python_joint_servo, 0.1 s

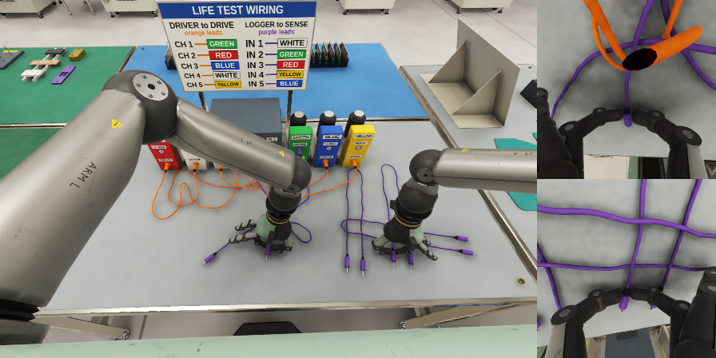R joints 89 58 -125 108 -68 -6 -129, 364 -372 2, -22 -9 -97, -3 -99 10, 10, tips 0 -15 128, 23 102 129, 0 12 131, -23 100 132. L joints 92 -8 -127 90 -61 12 -102, 391 -10 6, -16 17 -97, -32 -94 -11, 9, tips 0 16 129, 23 -102 129, 0 -12 131, -23 -103 129. Torso joints 774. Base. Head -2 53. Camera 129 -4 692, 60 -2 -80, -3 -100 0
right.servo_j([1.552, 1.013, -2.184, 1.889, -1.182, -0.096, -2.247])
right.gripper.move(0.010)
right.move_thumb(0.000, -0.015, 0.128)
right.move_index(0.023, 0.102, 0.129)
right.move_middle(0.000, 0.012, 0.131)
right.move_ring(-0.023, 0.100, 0.132)
left.servo_j([1.602, -0.133, -2.222, 1.563, -1.070, 0.213, -1.780])
left.gripper.move(0.009)
left.move_thumb(0.000, 0.016, 0.129)
left.move_index(0.023, -0.102, 0.129)
left.move_middle(0.000, -0.012, 0.131)
left.move_ring(-0.023, -0.103, 0.129)
torso.move(0.774)
base.move(0.000, 0.000, 0.000)
head.move(-0.033, 0.927)

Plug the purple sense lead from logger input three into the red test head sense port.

right.servo_j([1.551, 1.012, -2.186, 1.888, -1.184, -0.097, -2.246])
right.gripper.move(0.000)
right.move_thumb(0.000, -0.011, 0.126)
right.move_index(0.023, 0.097, 0.134)
right.move_middle(0.000, 0.002, 0.125)
right.move_ring(-0.023, 0.097, 0.134)
left.gripper.move(0.000)
left.move_thumb(0.000, 0.011, 0.126)
left.move_index(0.023, -0.098, 0.133)
left.move_middle(0.000, -0.002, 0.125)
left.move_ring(-0.023, -0.097, 0.134)
